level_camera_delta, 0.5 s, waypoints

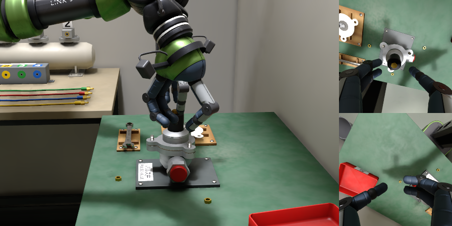R 17 265 711, 0 100 0, -75 0 66, 29, tips 0 -24 129, 12 23 130, -12 23 131. L 14 283 925, 0 100 0, 24 0 -97, 58, tips 0 38 145, 12 -37 146, -12 -37 146. Base. Camera 457, 0 32 95, 100 0 0

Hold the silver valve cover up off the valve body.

R500501501500500500501t500500500i500500500m500500500 L499528501500500500485t500493499i500505499m500505500 B500500500
